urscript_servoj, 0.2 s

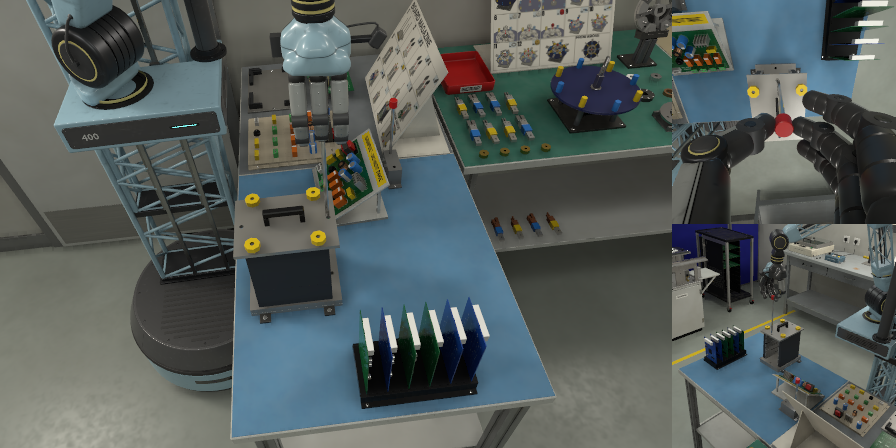R joints -59 12 -11 107 -2 59 55, 448 430 439, 7 -1 -100, 99 -10 7, 15, tips 0 -21 176, 30 27 178, 0 18 177, -30 27 178. Torso joints 629. Base. Camera 1102 378 928, -66 7 -75, 14 99 -4
servoj([-1.0258, 0.2056, -0.1833, 1.8708, -0.0264, 1.0282, 0.9629])
rq_move(230)
set_thumb([0.000, -0.021, 0.176])
set_index([0.030, 0.027, 0.178])
set_middle([0.000, 0.018, 0.177])
set_ring([-0.030, 0.027, 0.178])
set_torso([0.629])
set_base([0.000, 0.000, 0.0000])

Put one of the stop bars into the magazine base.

servoj([-1.0215, 0.2128, -0.1819, 1.8759, -0.0186, 1.0181, 0.9558])
rq_move(254)
set_thumb([0.000, -0.012, 0.173])
set_index([0.030, 0.028, 0.178])
set_middle([0.000, 0.007, 0.173])
set_ring([-0.030, 0.028, 0.178])
